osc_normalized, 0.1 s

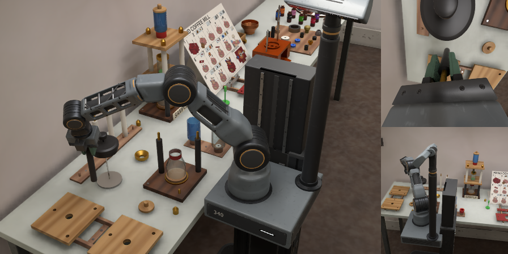R 267 -496 1043, -31 -14 -94, -38 92 -1, 21. Base. Camera 1181 471 2006, -70 -43 -57, -51 86 -3

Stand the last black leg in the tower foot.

[-0.037, 0.138, -0.005, 0.003, 0.003, -0.107, 1.00, 0.000, 0.000, 0.000]
